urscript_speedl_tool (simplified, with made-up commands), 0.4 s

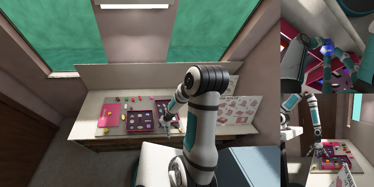R 212 849 340, 0 100 0, -100 0 6, 29, tips 0 -22 147, 110 -35 132, 13 18 147, -14 19 147, -108 -35 134. Base. Camera 921, 0 76 66, 100 0 0

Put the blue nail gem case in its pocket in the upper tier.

speedl(in_tool([-0.205, 0.016, -0.059, 0.01, -0.01, 1.19]), a=5)
rq_move(233)
set_thumb([0.000, 0.000, 0.000])
set_index([-0.007, 0.002, 0.006])
set_middle([0.000, 0.000, 0.000])
set_ring([0.000, 0.000, 0.000])
set_little([0.004, 0.001, 0.004])
set_base([0.000, 0.000, 0.000])
